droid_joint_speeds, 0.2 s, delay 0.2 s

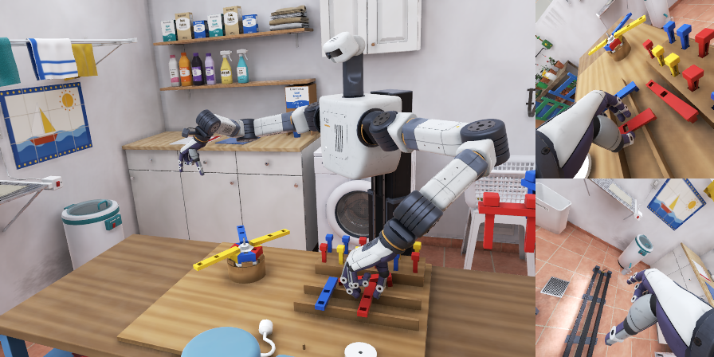R joints 73 51 -61 103 43 -113 94, 582 -339 151, 3 2 -100, 51 -86 0, 72, tips 16 -12 123, 15 105 123, 6 43 75, -10 40 66, -22 39 59. L joints 54 96 -70 79 133 -62 -75, 415 591 55, -1 0 -100, -71 70 1, 27, tips 15 -26 124, 24 -68 126, 7 -67 126, -10 -40 66, -21 -40 59. Torso joints 714. Base. Camera 901 1292 570, -35 -89 -28, -92 38 -8

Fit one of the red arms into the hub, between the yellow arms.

[0.00, 0.00, 0.00, 0.00, 0.00, 0.00, 0.00, 0.26, 0.000, 0.000, 0.000, 0.000, 0.000, 0.000, 0.000, 0.000, 0.000, 0.000, 0.000, 0.000, 0.000, 0.000, 0.000, 0.00, -0.01, -0.01, -0.01, 0.01, 0.00, -0.01, 0.85, 0.000, 0.003, 0.000, 0.000, 0.018, 0.000, 0.000, 0.006, -0.002, 0.000, 0.000, 0.000, 0.000, 0.000, 0.000, 0.000, 0.000, 0.000, 0.00]
